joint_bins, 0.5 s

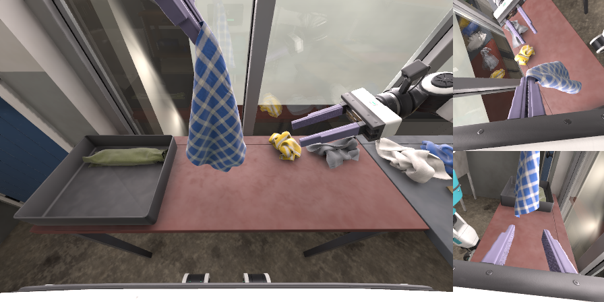R joints 73 72 -72 97 147 -70 -77, 444 -194 1011, 0 91 -42, 100 0 0, 56. L joints 122 38 -76 95 120 -82 -48, 437 39 1217, 24 -55 -80, -83 31 -46, 2. Torso joints 309. Base. Head 0 49. Camera 148 0 1276, 66 0 -75, 0 -100 0

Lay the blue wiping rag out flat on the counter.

127 123 128 131 125 135 131 111 126 120 134 122 124 120 64 0 129 128 128 128 128 128
